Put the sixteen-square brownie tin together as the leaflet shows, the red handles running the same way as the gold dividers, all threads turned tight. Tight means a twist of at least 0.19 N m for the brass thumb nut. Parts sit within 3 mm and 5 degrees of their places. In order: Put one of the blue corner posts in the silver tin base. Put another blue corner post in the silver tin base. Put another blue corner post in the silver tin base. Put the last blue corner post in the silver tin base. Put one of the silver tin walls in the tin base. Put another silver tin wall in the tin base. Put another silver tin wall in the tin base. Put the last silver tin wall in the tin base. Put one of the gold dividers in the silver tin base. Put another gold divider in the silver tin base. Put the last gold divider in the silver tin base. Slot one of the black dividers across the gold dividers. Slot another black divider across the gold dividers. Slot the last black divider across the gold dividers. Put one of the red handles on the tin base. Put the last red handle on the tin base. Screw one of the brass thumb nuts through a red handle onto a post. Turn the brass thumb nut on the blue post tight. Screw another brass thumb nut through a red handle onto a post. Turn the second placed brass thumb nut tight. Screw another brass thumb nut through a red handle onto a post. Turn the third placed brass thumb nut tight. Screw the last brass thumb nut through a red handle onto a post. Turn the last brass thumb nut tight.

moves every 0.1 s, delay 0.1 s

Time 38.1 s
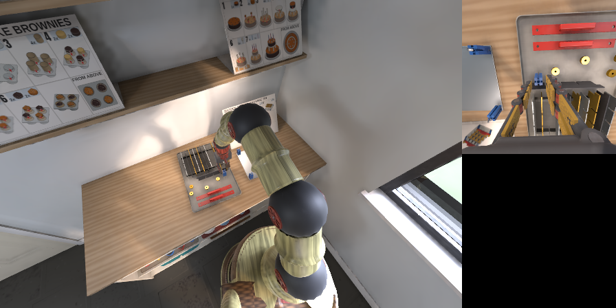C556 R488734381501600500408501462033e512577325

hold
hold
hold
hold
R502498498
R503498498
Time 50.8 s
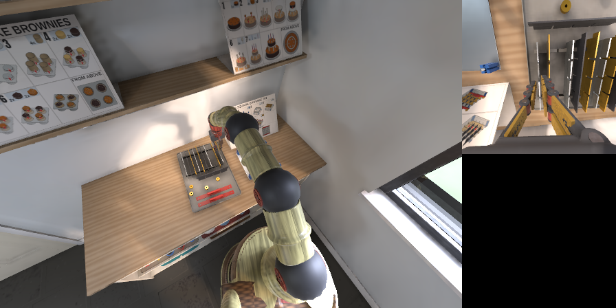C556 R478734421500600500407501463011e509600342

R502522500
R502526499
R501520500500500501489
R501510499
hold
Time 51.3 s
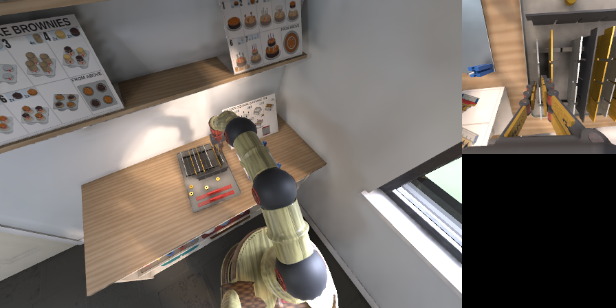C556 R478745421500600500407500463011e509608344

hold
hold
hold
hold
hold
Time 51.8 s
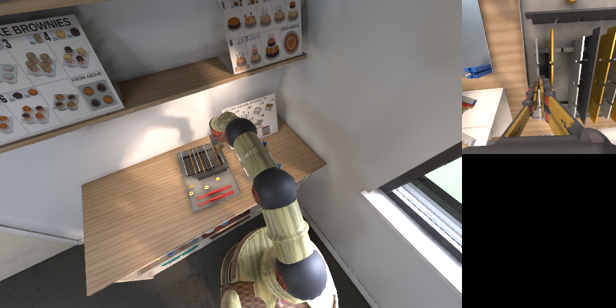C556 R478745421500600500407500463002e509608344

R501488500
R501477499
R501466500
R502461498
R502456498
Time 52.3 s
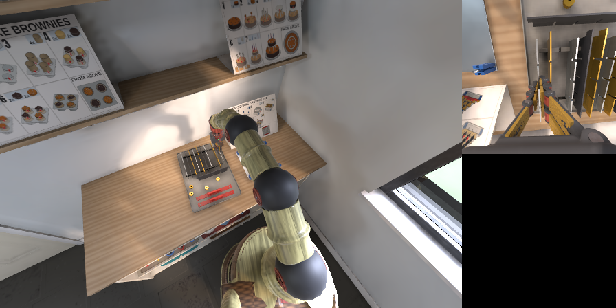C556 R478736421500600501407500463002e510599341

R506455496
R526462488
R548473478
R562486471
R565493469499501499500
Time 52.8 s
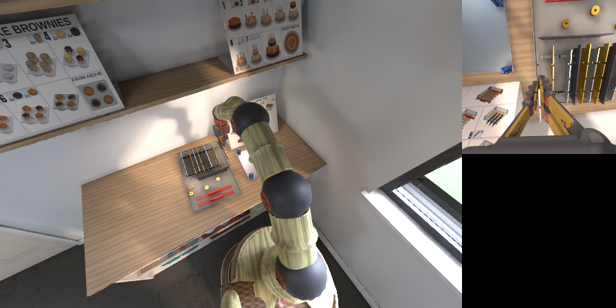C556 R492718415499600501407500463002e520580334

R564501469499501499500
R560507471
R548518477
R534525484
R518525492
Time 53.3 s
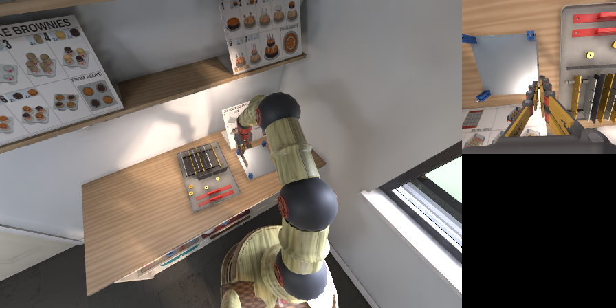C556 R519723402499600500407499464002e532575332

R506517497
R501508499
R500501498
hold
hold
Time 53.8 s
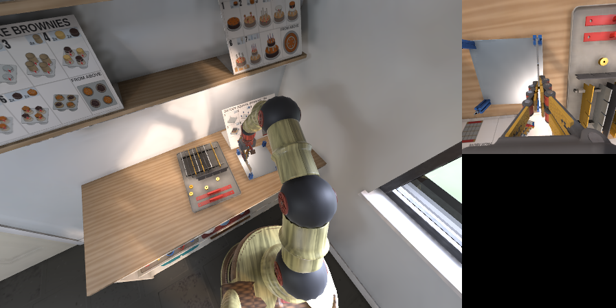C556 R522730400500600500407500463002e533578333

hold
R501501500
R500502500
R500503500
R500503500
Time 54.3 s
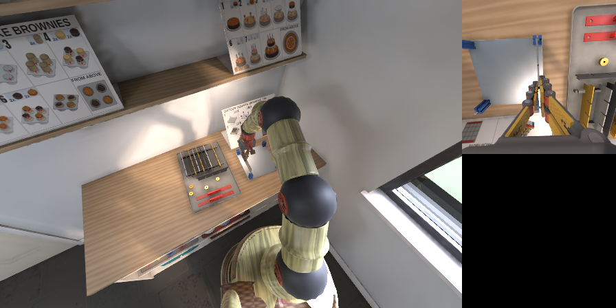C556 R522731400500600500407500463002e532579334

R501504499
R501503499
R501501499
hold
hold
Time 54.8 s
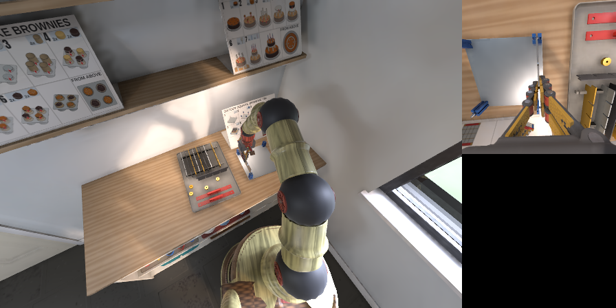C556 R522733401500600500407500463002e532581335

R501504498
R501510499
R502516499
R501516499
R501516498
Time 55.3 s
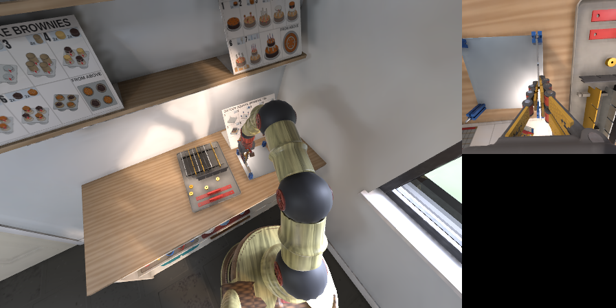C556 R522739400500600500407500463002e532585337

R501512499
R501509499
R501506499
R501502499
R501500499
